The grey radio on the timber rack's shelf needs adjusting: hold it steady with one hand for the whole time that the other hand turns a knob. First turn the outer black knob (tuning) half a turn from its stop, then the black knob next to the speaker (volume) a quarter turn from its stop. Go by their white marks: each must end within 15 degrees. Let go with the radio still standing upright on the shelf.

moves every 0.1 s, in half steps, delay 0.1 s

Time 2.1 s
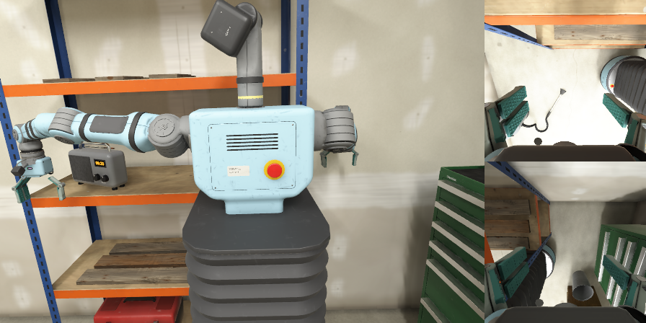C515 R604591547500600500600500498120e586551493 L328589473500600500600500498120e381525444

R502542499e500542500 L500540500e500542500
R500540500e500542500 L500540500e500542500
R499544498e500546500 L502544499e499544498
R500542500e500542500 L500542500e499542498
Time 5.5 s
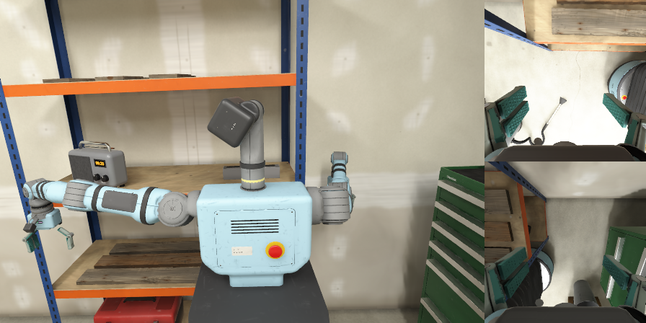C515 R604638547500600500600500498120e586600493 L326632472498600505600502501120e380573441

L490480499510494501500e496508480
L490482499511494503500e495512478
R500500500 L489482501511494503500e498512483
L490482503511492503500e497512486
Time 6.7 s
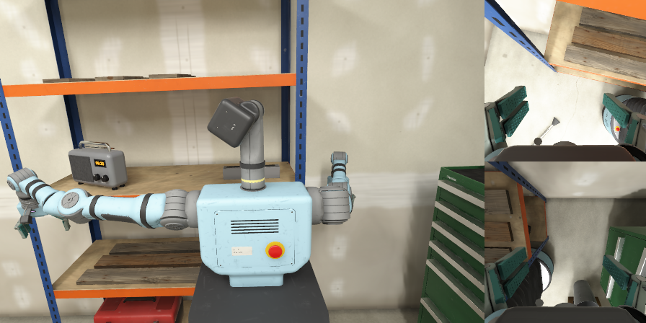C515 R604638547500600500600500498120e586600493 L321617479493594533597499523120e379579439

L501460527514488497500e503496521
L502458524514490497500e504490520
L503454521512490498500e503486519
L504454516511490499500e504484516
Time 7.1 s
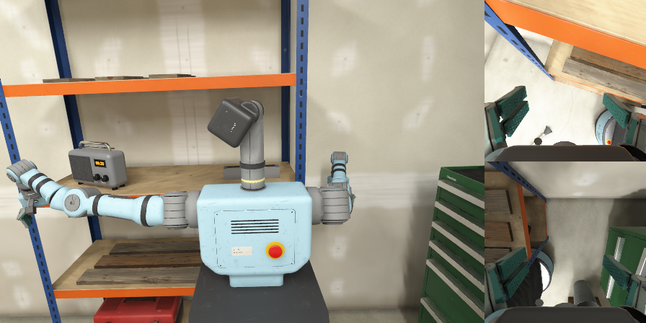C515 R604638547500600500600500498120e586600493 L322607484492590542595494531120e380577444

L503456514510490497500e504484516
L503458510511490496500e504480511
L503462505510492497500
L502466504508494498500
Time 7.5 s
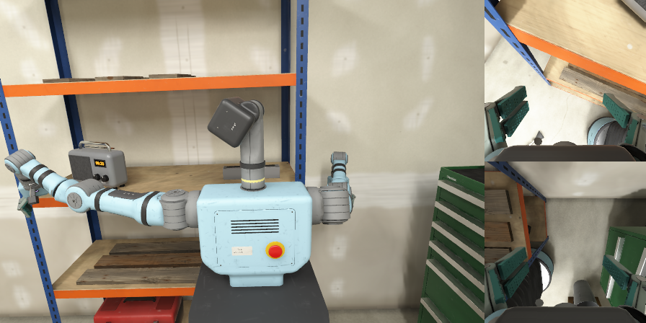C515 R604638547500600500600500498120e586600493 L322598486490587548592489537120e381574446

L504472503506496499500
L503478501504496498500
L500486500504498498500
L501492502
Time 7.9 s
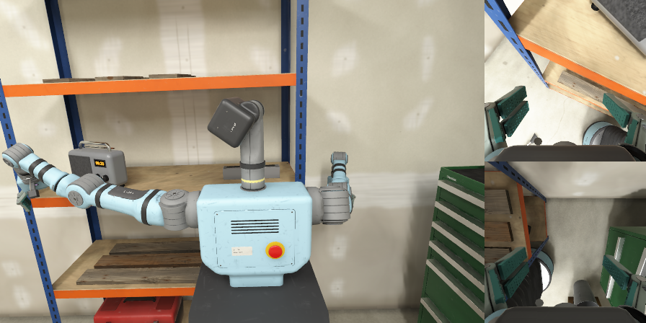C515 R604638547500600500600500498120e586600493 L323593486490585551591486539120e382570447

hold
hold
R500498504505500504481 L502494504504496498481
R501492511512500509462 L508486510506494494462
R500482516524498519500 L515476519512490489500
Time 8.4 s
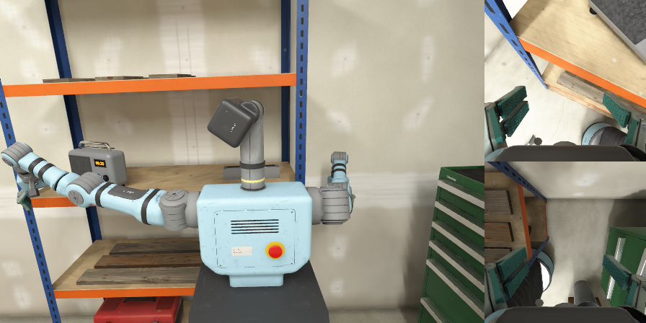C515 R604638548498600502600502498112e587600492 L323592487490585553590485541113e382570447

R499470519535498526460 L522464527520486482460
R493454508540494535477 L527456533524484478475
R485434494542490543478 L530450538527482474476
R477422474536486544500 L530448538528482473500
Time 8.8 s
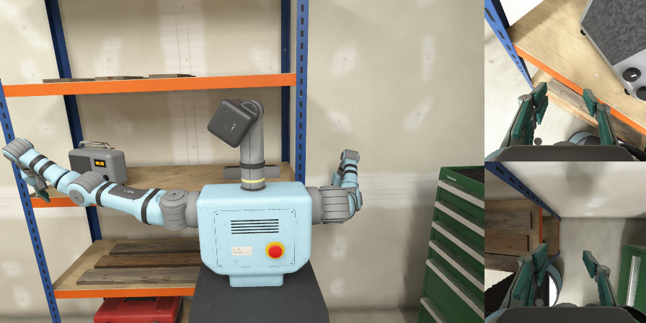C515 R603629550477593527597523505060e599605484 L328584494495577563581466547060e382570448

R470412453530480543469 L531446540529484470469
R465408440521478539500 L527446537529486470500
R462408434512478534500 L523442538531484469500
R462410434508480532500 L522440536531484469500
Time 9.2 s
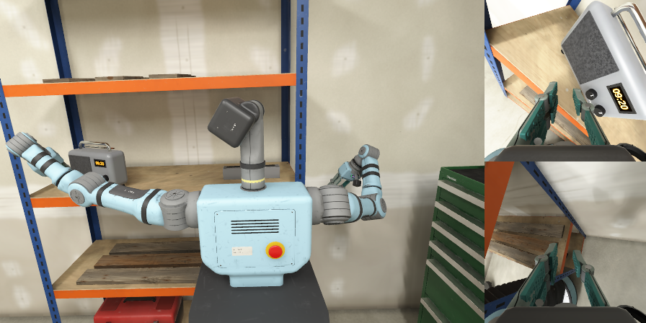C515 R596610540449576540586545524024e612604472 L334572502501563578565440547024e382571449

R463410433506482528500 L519438535529486470500
R462408432505482525500 L517434532531488469500
R466410434501482522500 L518434529531488469500
R466408434500484521500 L517436532528488468500
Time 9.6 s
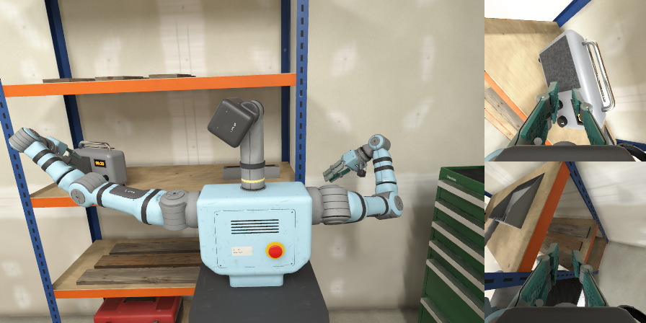C515 R587590525432564537574558535024e618598466 L339558509504544590543419538024e382571449

R466410434500486521500 L518440533526490468500
R466410434499486519500 L522452536521492468500
R468412433501486518500 L522468536516492471500
R469422439500488516500 L514484529510494481500
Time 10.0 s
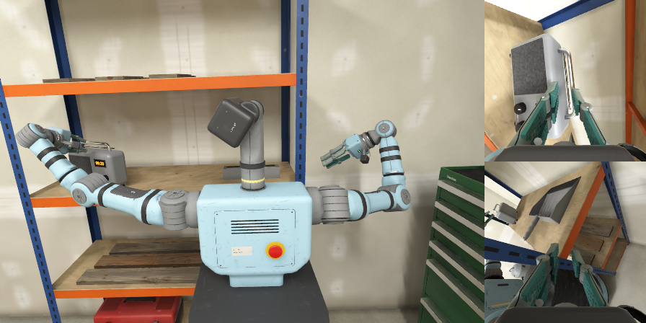C515 R580570511422555531563566542024e621591464 L344547517504529596520406527024e382573451

R471432447501490513500 L508494518505498488500
R480450463500492509500 L505498509
R487470477499496507500 L502500504
R495486491
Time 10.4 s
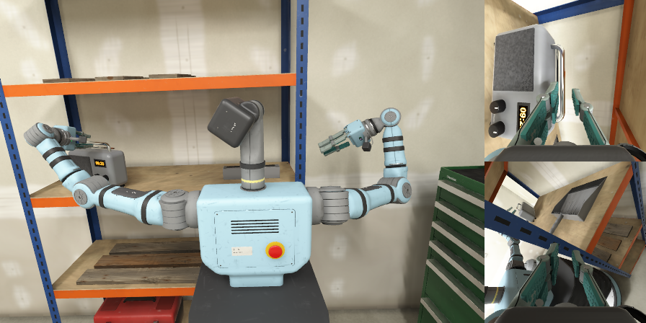C515 R575557501417549527556570545024e621586465 L345545520505525597512404525024e383574452

R499496498
hold
hold
L501502502500498500500
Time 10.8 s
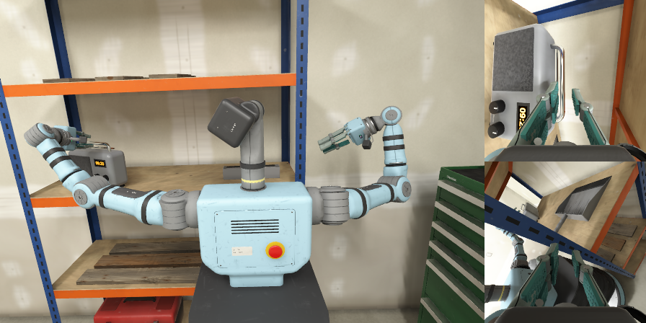C515 R575556500416548527555571545024e621586466 L345545521505525597512404524024e383574452

L504506507502496499500
L505512525503494501500
L507516542504494500500
R500500500 L505516547504496500500
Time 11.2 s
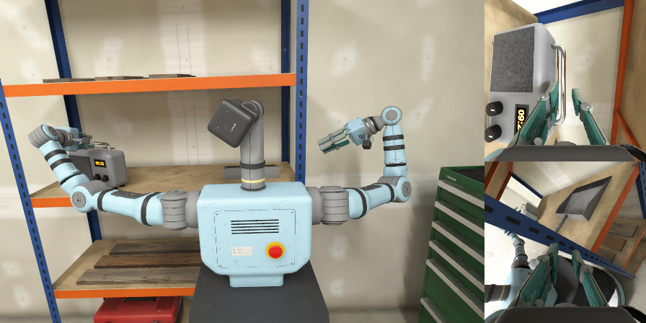C515 R575556500416547527554571545024e621586466 L346547524501524597511403524024e382578450

L503514546
L500508537
L502504524500500500476
L501504511
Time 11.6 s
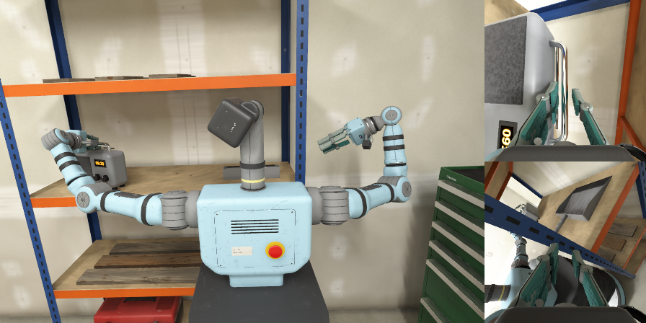C515 R575556500416547527555571545024e621586465 L347550534500523597511403523024e383579455

L499504503
hold
hold
hold
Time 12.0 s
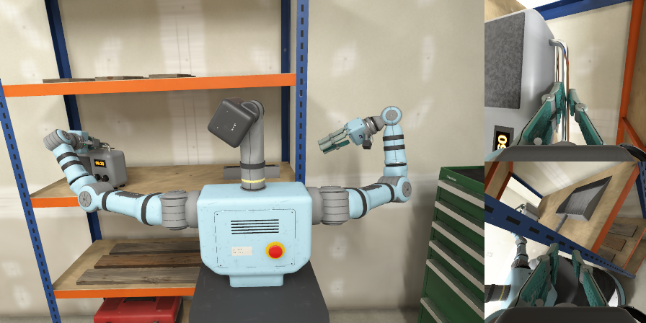C515 R575556500416547527554571545024e621586465 L347551534500523597511403523011e383579455

R496490493500498500500 L499496498
R492480482499496503500 L500490500
R482464467497496506500 L507480501500502500500
R473446455495494507500 L520474498501506502500
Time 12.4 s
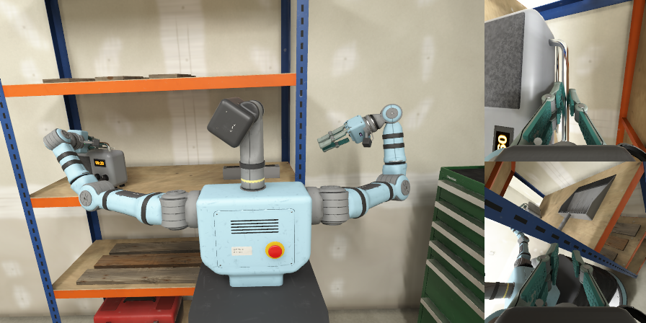C515 R572552496415546525552572545024e620584467 L347550535501524597510403524011e384578457

R459432450494494510500 L544474497503512501500
R445426450492494511500 L565480498504518500500
R435422456491494512500 L585486497503526501500
R431420465491496512500 L596490495501532502500
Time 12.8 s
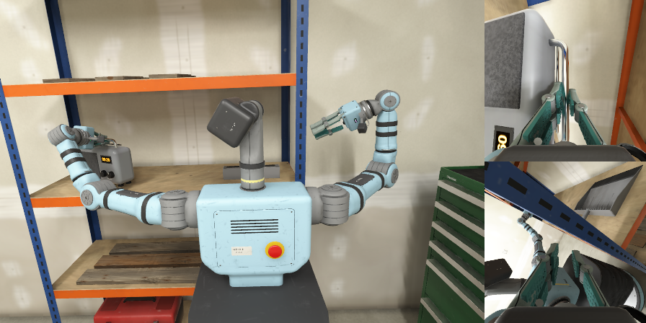C515 R563538488412543520547577543024e615575474 L357547535510523597512403522011e384578458

R431418470492496514500 L600492495501534502500
R433416469492498514500 L602492494503534501500
R433416466492500514500 L604492493503534501500
R436418467493502516500 L602492490501534502500
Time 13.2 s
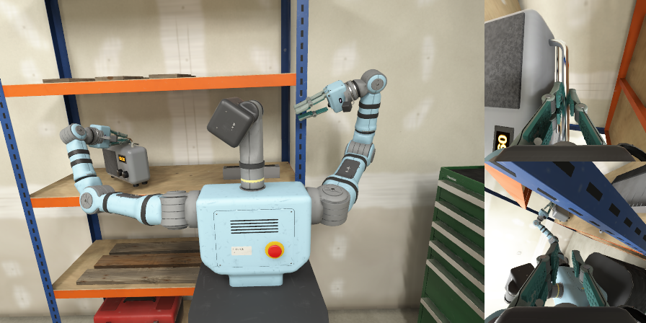C515 R545518481409537516541584537024e596555485 L380547535535523591517403518011e384582457

R432416467493502516500 L602492490501532502500
R430418468492504514500 L603492492503532501500
R426426472491506512500 L600494491503532501500
R417430477490508510500 L602494490503532501500
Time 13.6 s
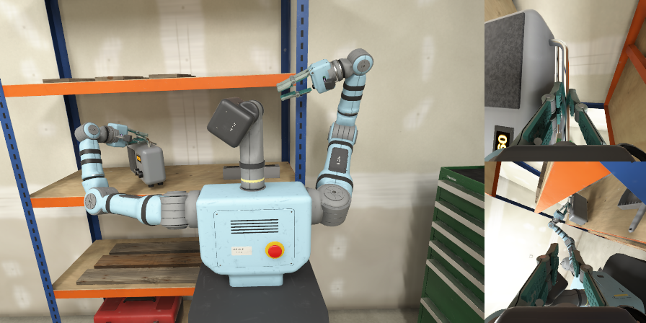C515 R529501475407532515535589529024e580540484 L402547534555523580521403514011e386585461

R407442485489510508500 L600494491503530501500
R404456491488512507500 L598492492503530501500
R398472501485512506500 L600492491503530501500
R396486509486514503500 L599492493502528499500
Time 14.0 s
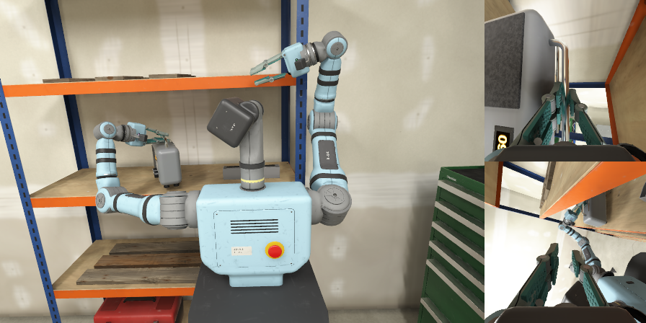C515 R507492473407533519536592517024e560530481 L424547533571524567524403509011e391587470

R399504516488516502500 L597492494502528499500
R401520520488516502500 L596492493503528501500
R406536524487514505500 L597492494502526499500
R422552529486510508500 L588494495504522498500
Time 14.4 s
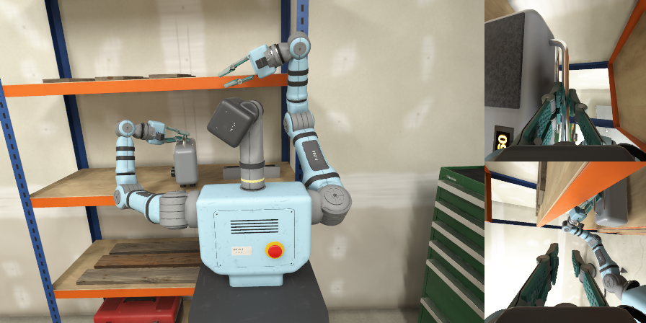C515 R484496478410535525537593503024e542533481 L445547533582524552525403504011e401589482

R447574532486502517500 L574496494504518498500
R476588531488494525500 L554502495502514499500
R505586525494486526500 L530510497
R518574515499482523500 L510514497
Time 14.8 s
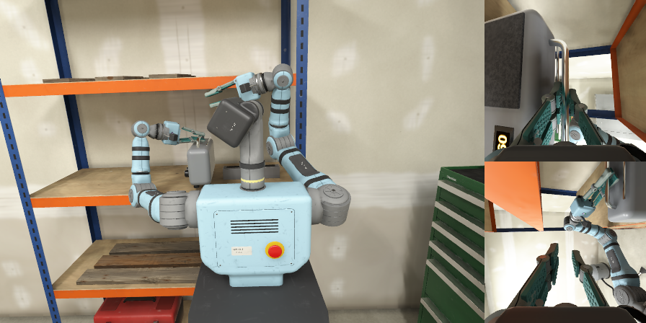C515 R478513485404521519520598496024e531559492 L457549533587523544525403501011e408592487

R516554505501486515500 L502512495501502502500
R511534499502490508500 L499508494
R505516497
hold
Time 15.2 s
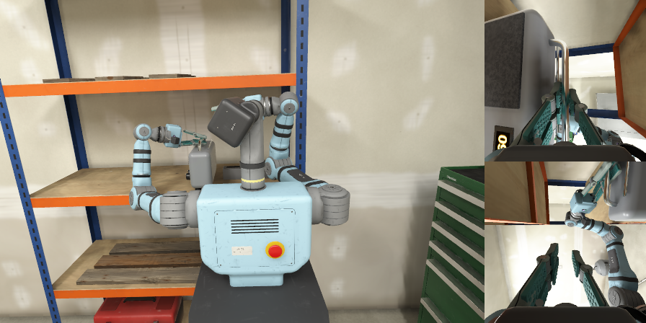C515 R481522486401511512511599499024e531573495 L457551533587523543526403501011e408593486

R499500498
hold
hold
hold
hold
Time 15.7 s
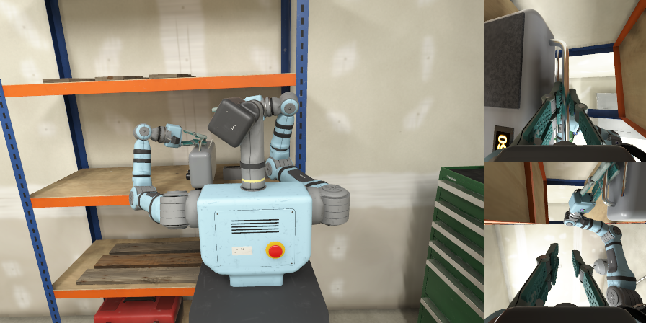C515 R481522487401512512512599498024e531573495 L457551533587523543525403501011e408594486

hold
R498498492
hold
hold
hold
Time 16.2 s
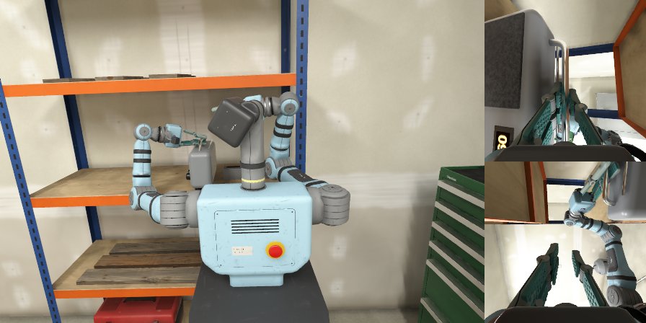C515 R481522486401512512512599498024e531572495 L457551533587523543525403500011e408594486

R498502508 L498502496500500500513
R495506521501502497500 L501500497
R494514542502504495500 L499498498
R492524564501508493500 L500496500
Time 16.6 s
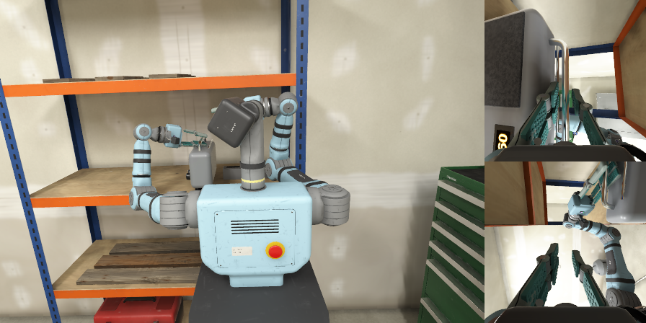C515 R479524491402514513514599499024e531574495 L457550532587523543525403500024e408593486

R491530580502510492500 L495496498
R489534593503512489500 L484496493
R487534592502512487500 L464494481
R483536594504512486500 L447494470497500499500
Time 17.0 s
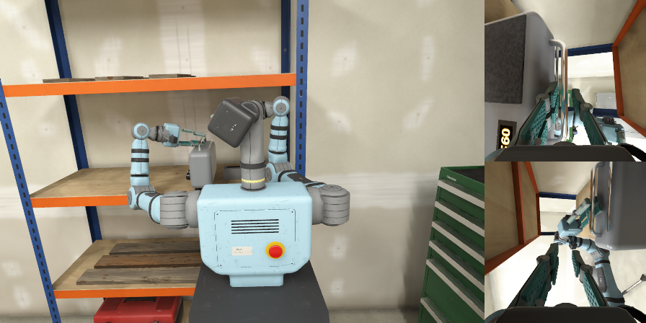C515 R477531510404522520522598499024e531578496 L453549530587523543525403501024e404592484

R481538590504512486500 L433500461483504494500
R480542588504510486500 L428512455465508487509
R475548587502504487500 L430526452451510481500
R469550576500498488500 L438542454443512479500
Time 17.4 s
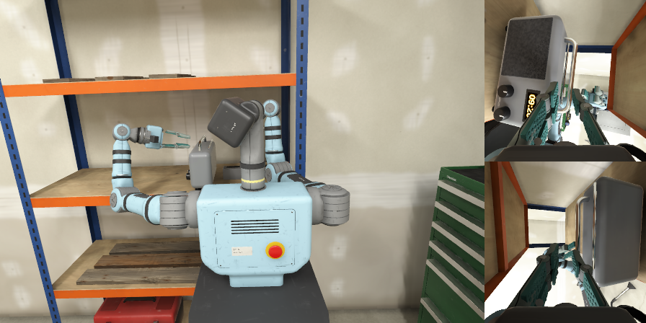C515 R472540530408531523532595500024e531578496 L438552521591524534517404522033e394591473

R462544555497490490500 L450556459440514478500
R457534530493482495500 L461568462438514479500
R461522512493480499500 L472578465438514479500
R469512501493482504500 L483584468440514478500
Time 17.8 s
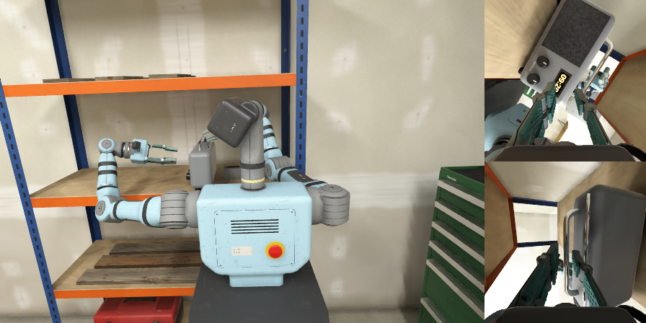C515 R464548538408537511537593500024e531574495 L429564513596519518505418557033e389594465

R475506500495484507500 L495580478445512482500
R479504500496486509500 L504568486454512487500
R485504501498490508500 L510550492466510491500
R490502503499496507476 L509530495479506495500
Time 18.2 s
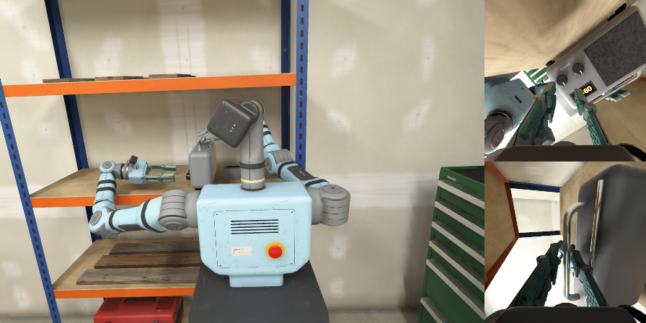C515 R458550538405532497532595501024e531566494 L428581509600508504501446584033e388604457

R496502500498498505500 L505514497490502499500
hold
R500500500
hold
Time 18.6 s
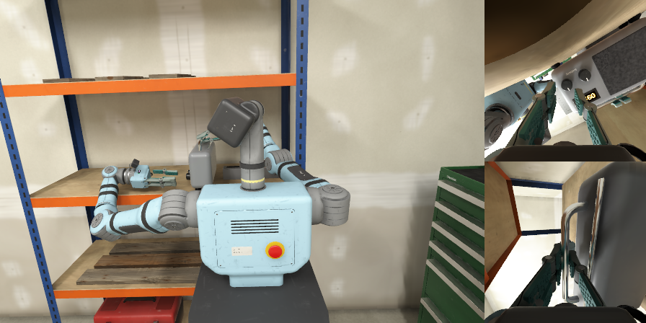C515 R457551538405530495530595501011e531567494 L429582509600508502502450587033e388605456

hold
hold
L509500500
L518500499
L528500501
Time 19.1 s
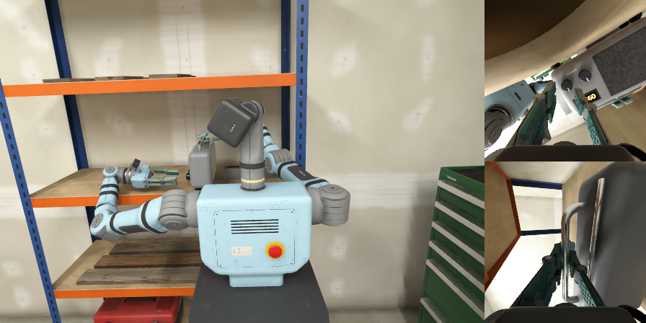C515 R457551538405530496530595501011e531567494 L431582509600508502502450587033e388605456

L535498501
L537498500
L534500500
L522500499
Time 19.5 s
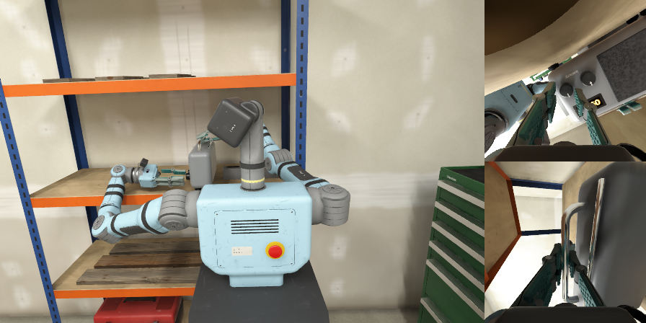C515 R457551538405530496530595501011e531567494 L439582510600508502502450587033e389607456

L513500499
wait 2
L502498499
L502498499500500500483
hold
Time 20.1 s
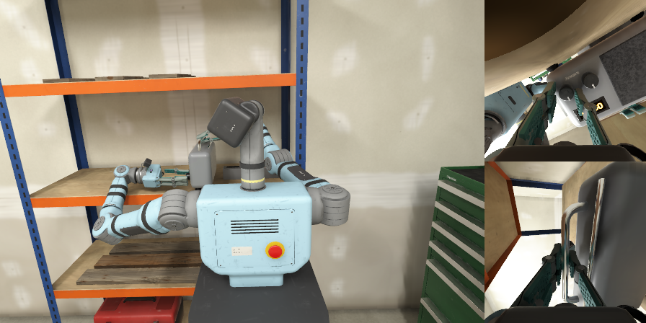C515 R457551538405530496530595501011e531567494 L440582510600508502502450587033e389608456

hold
R502496499500500500500
hold
hold
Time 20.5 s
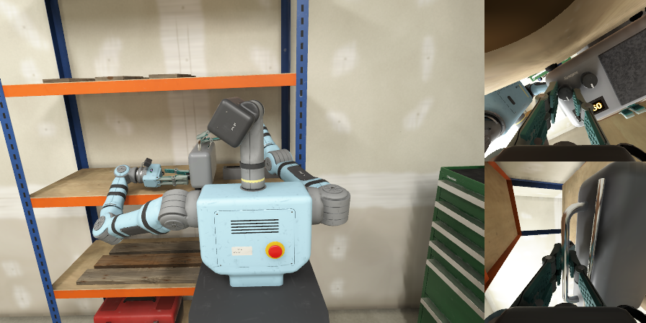C515 R457551538405530496530595501011e531567494 L440582510600507503501450587026e389608456

hold
hold
L501500497508502502504
L501500497519504501500
L501500497538504502500
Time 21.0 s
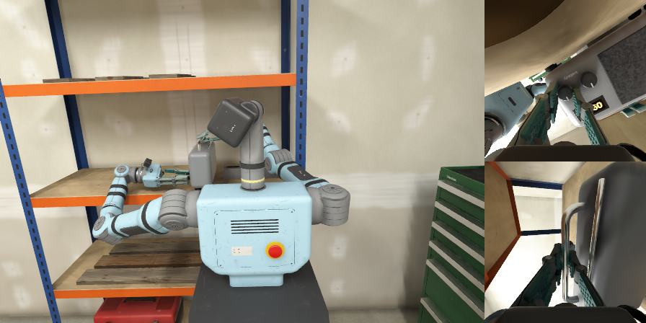C515 R457551538405530496530595501011e531567494 L440582510600507503502444583026e389608457

L503500496556506501500
L503500496568508504500
L503500496577508503500
L503500496582506503500
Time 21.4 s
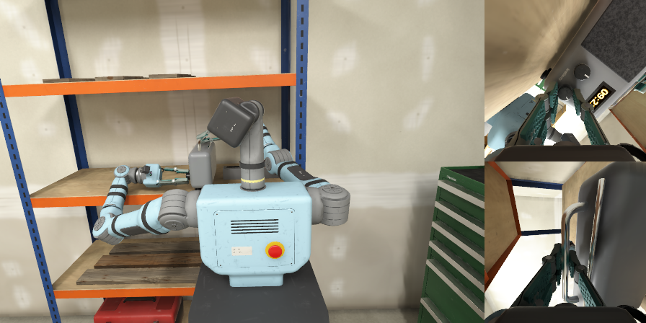C515 R457551538405530496530595501011e531567494 L440582510600507503505411545026e389608456

L502500495580506504500
L500500496580508504500
L502500495580508504500
L502500495574506505500
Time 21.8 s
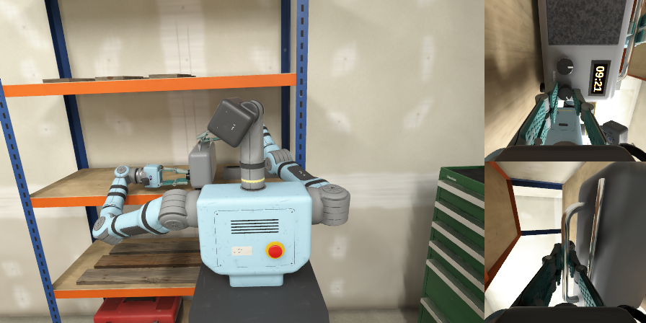C515 R457551538405530495530595501011e531567494 L441582510600507502507401485026e389608456

L500500496561504503500
L500500496545504503500
L500500496526504502500
L500500496513502502500
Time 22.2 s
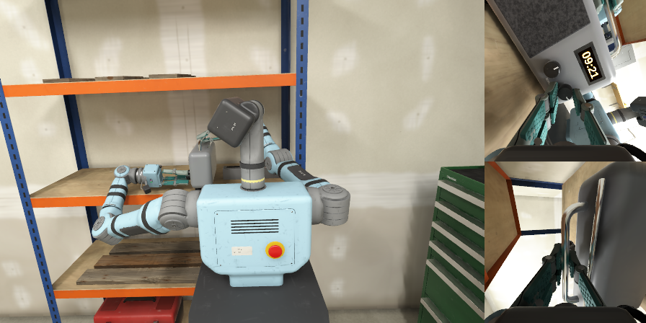C515 R457551538405530495530595501011e531567494 L440582510600507503508413451026e389608456

L502500495503502501510
L502500495500502500507
hold
hold
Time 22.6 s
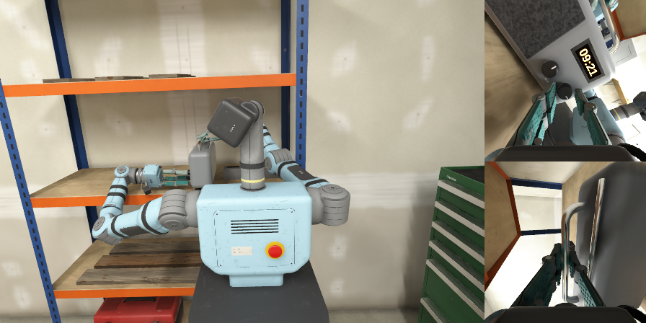C515 R457551538405530495530595501011e531567494 L441583509600507502507414450033e389608456

L500498500496500502500
L500498500487498501500
L502498499472496499500
L502498499447496499500
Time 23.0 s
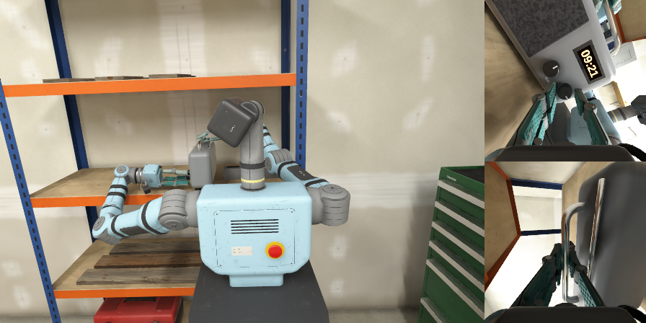C515 R457551538405530496530595501011e531567494 L441582509600508503508409460033e389608456

L500498500427496499500
L502498499415494499500
L502498499412492498500
L502498499409492497500
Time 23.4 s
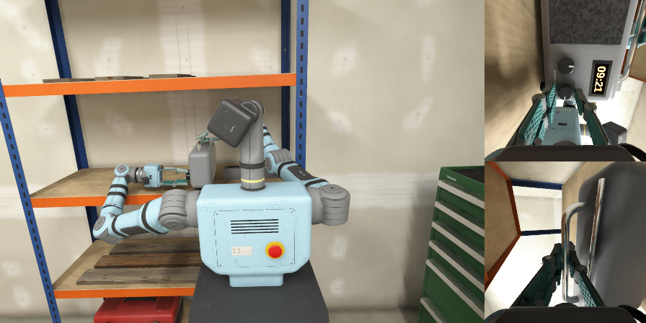C515 R457551538405530496530595501011e531567494 L441582510600508502508402520033e389608456

L500498500409494497500
L500500500412494498500
L502500499419494499500
L502498499440494499500
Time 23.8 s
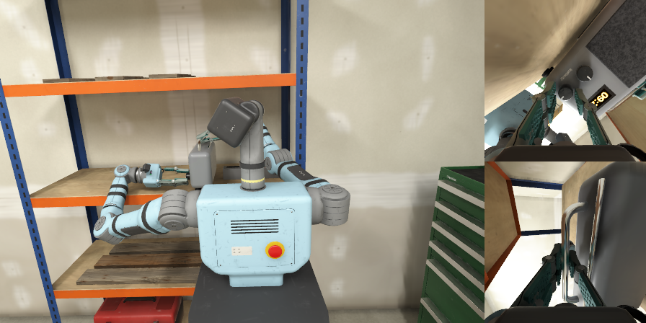C515 R457551538405530496530595501011e531567494 L440582510600508502504435576033e390608457

L502498499461496499486
L502498499481498499500
hold
L501500497
